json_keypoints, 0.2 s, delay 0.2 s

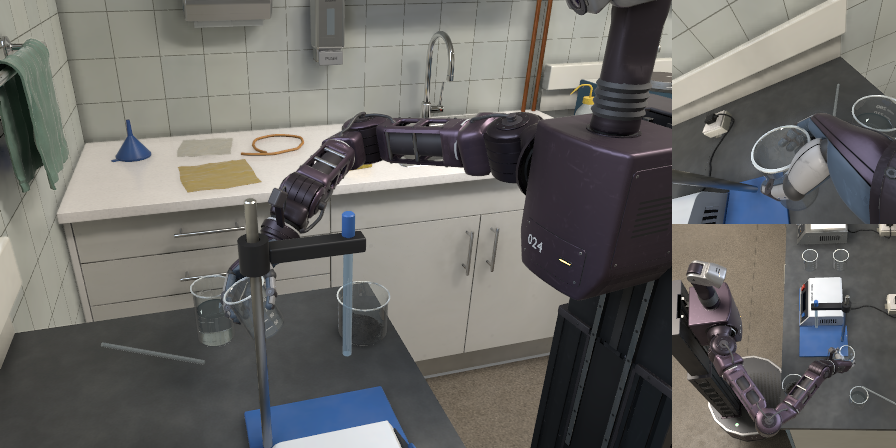R 531 -156 1060, 19 83 -53, 81 -43 -38, 47, tips 14 8 104, 18 66 105, 3 70 106, -11 71 102, -23 67 92. Camera 678 544 1546, -34 -83 -44, -93 38 0
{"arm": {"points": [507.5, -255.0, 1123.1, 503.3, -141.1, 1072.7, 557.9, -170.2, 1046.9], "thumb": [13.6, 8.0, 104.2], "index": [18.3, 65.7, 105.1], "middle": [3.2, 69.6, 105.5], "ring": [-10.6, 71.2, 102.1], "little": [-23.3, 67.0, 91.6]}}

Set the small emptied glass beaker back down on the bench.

{"arm": {"points": [569.9, -228.0, 1102.0, 575.6, -120.9, 1042.2, 624.1, -139.4, 1036.4], "thumb": [15.2, 45.8, 94.2], "index": [17.5, 45.7, 101.1], "middle": [3.4, 56.7, 103.2], "ring": [-10.5, 66.8, 102.2], "little": [-22.7, 65.0, 91.8]}}
